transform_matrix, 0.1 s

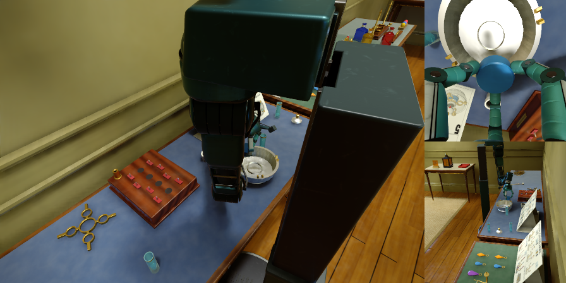R 143 -351 140, 0 0 -100, 44 90 0, 52, tips 0 -34 152, 29 17 152, -30 17 152. Base. Camera -72 323 788, 36 -66 -66, -89 -45 -4
matrix: -0.897 0.442 -0.002 0.143 0.442 0.897 0.005 -0.351 0.004 0.003 -1.000 0.140; gripper: 0.052; thumb: 0.000 -0.034 0.152; index: 0.029 0.017 0.152; middle: -0.030 0.017 0.152
base: 0.000 0.000 0.000

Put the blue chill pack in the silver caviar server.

matrix: -0.885 0.465 -0.007 0.109 0.465 0.885 -0.001 -0.359 0.006 -0.004 -1.000 0.134; gripper: 0.037; thumb: 0.000 -0.019 0.147; index: 0.009 0.006 0.144; middle: -0.009 0.005 0.144
